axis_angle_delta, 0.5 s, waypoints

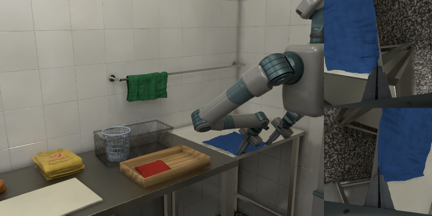R 473 -248 20, 59 4 -81, 80 5 59, 2. L 455 23 20, 51 3 -86, -86 -6 -51, 2. Base. Camera -764 1295 710, 83 -51 -24, -53 -85 -2

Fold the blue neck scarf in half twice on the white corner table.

right position: 0.2 0.0 1.2; rotation: -0.07 1.00 0.00 13.0; gripper: 0.0
left position: 0.6 0.0 0.0; rotation: -0.07 1.00 0.00 16.6; gripper: 0.0
base: 0.0 0.0 0.0
